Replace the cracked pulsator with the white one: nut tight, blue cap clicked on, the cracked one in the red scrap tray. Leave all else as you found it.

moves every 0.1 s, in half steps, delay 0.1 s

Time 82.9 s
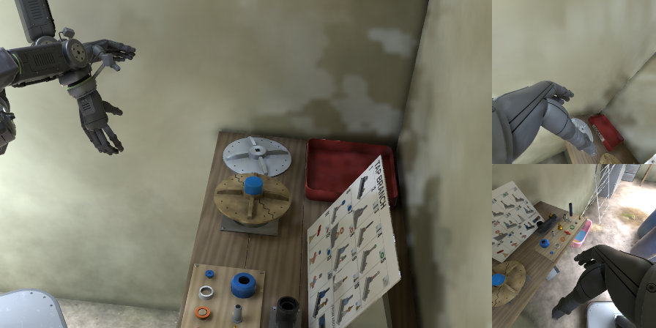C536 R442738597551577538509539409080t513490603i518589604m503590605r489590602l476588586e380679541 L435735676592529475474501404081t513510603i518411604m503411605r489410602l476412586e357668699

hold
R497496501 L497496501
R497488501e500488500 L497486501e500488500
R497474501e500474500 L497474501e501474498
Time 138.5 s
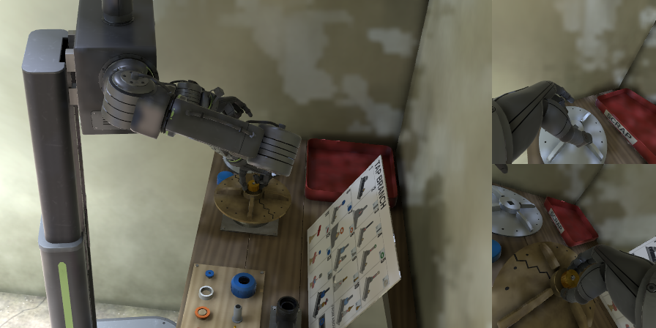C536 R523795627500600500595500530029t512516604i521557606m506558606r492533556l482533550e528716558 L518785687574564480474500403042t513498605i513423605m505464562r492466555l482467550e406759692

R498500500500420500500t501511498i499495498m499495497r500500498l501500498
R499498498500380500500t501514497i499494498m499493497r500500497
R497498495502362500500
R497496497502354500500i499494499r500500498l500500498e510412484
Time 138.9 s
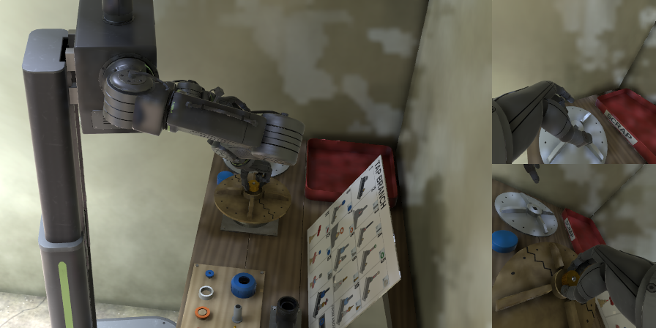C536 R523796627500600500566500575022t514521604i520555605m505556605r492534553l483533548e530707553 L517785686574564480474500403042t513498605i513423605m505464562r492466555l482467550e406758692

R499496498502352500500t499511498i499493499m500494499r500500498
R500496498500352500500r500500498l500500498
R500496498500352500500t498511497r500500498l500501498
R500496500500352500500e501466576
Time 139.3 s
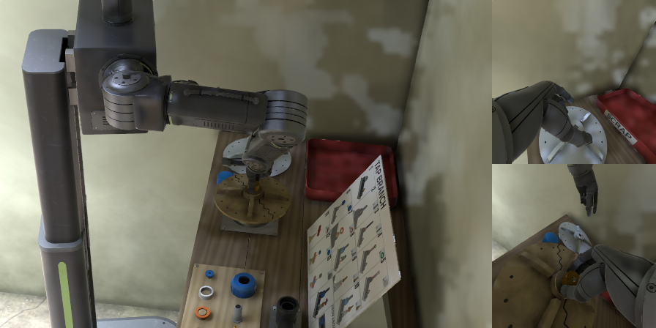C536 R523795627500600501490500599022t514520604i520554605m505555605r492533551l482533545e531694558 L518785687574564480474500403042t513498605i513423605m505464562r492466555l482467550e406759692

R500496500500350500500i499495498r500500498l500501498e500506564
R501498496498384500500t499507499i500498499m500498499r500500499l500500499e500528537 Le502500500
R503498497498444500500t500502500i500501500m500501500r500500501l500499501e500526502
R502498499498518500500t499500500i500501500m500502500e501512469
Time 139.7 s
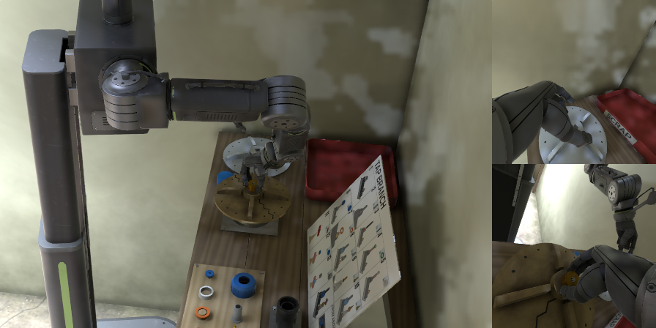C536 R523795627500600501430499571023t515519604i520555605m505555605r492533549l482534544e531695565 L518785687574564480474500403042t513498605i513423605m505464562r492466555l482467550e406759692

R500498500500580500500t499498500i500501500m500502500
R498498500500618500500t499498500i500502500m500502500
R499498498502638500500t500498500i500503500m500503500
R500498500502644500500t500498500m500503500e499494485
